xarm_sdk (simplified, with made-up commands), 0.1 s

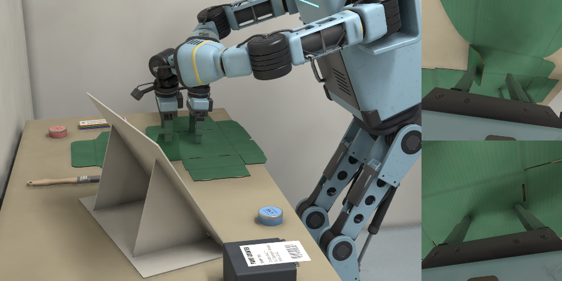R 487 -44 16, 11 0 -99, -1 -100 0, 99. L 589 77 74, 0 -22 -98, -1 -98 22, 65. Base. Camera 833 1857 671, -19 -92 -33, -98 21 -1
right.set_servo_cartesian([486.6, -43.6, 15.6, 179.9, -6.1, -0.5])
right.set_gripper_position(762)
left.set_servo_cartesian([589.3, 76.7, 74.3, 167.2, 0.0, -0.8])
left.set_gripper_position(502)
base.move(0.0, 0.0, 0.0)

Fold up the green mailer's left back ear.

right.set_servo_cartesian([485.6, -44.6, 3.8, 179.5, -5.9, -0.2])
right.set_gripper_position(764)
left.set_servo_cartesian([590.3, 60.7, 48.3, 167.1, 0.0, -0.9])
left.set_gripper_position(309)
base.move(-0.1, 0.0, 0.0)
